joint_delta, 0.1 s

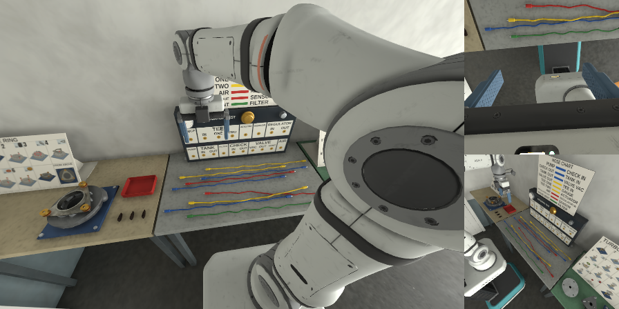R joints -26 -5 101 0 84 26, 398 163 1298, 0 0 -100, 0 -100 0, 110. Torso joints 552. Base. Camera 6 139 1588, 72 -10 -69, -14 -99 0

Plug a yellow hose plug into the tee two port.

R501501503500497499500
